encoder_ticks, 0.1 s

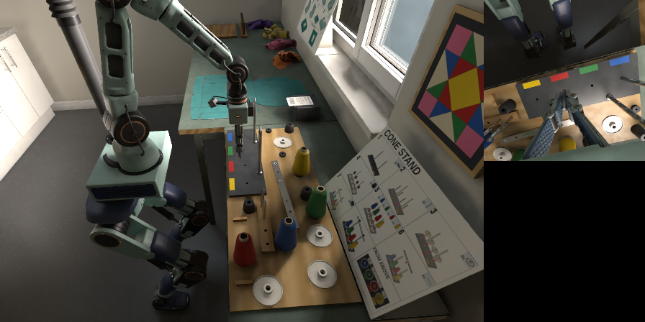R joints -34 8 -26 129 4 44 6, 368 56 115, -1 -1 -100, 0 100 -1, 9. Torso joints 276. Base. Camera 352 -696 727, 2 74 -67, 100 -6 -3
1657,2135,1755,3518,2091,2553,2117,9,276,0,0,2048

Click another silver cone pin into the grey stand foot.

1623,2175,1790,3489,2116,2542,2169,0,276,0,0,2048
